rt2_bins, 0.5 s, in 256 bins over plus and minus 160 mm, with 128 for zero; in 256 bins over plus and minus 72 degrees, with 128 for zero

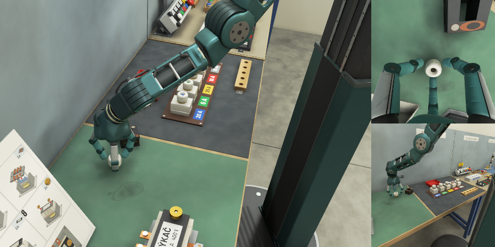R 555 89 33, 0 0 -100, -87 48 0, 47, tips 0 -32 152, 28 16 152, -28 16 153. Base. Camera 547 826 749, -19 -76 -62, -98 18 8

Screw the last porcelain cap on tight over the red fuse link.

0 129 127 128 128 128 128 184 128 132 128 123 125 128 132 125 128 128 128 128
